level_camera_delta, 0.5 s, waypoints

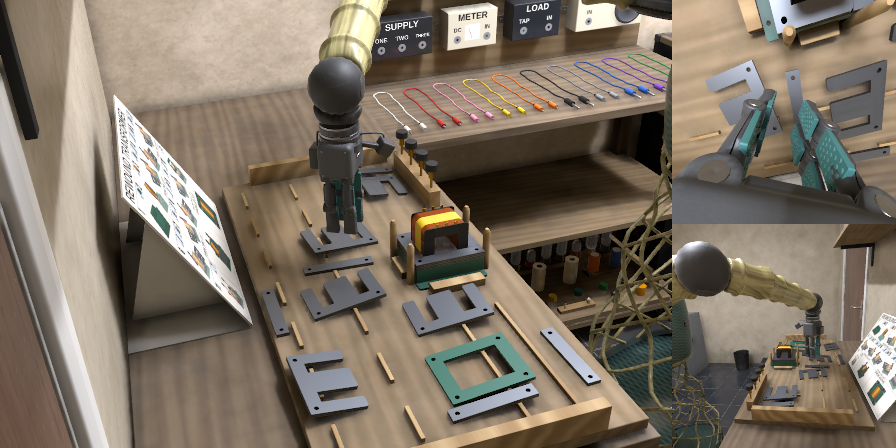R -17 622 1083, 1 100 1, -27 1 -96, 30. Camera 728, -3 51 86, 100 5 0

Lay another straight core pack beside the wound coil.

R418536463499443500500
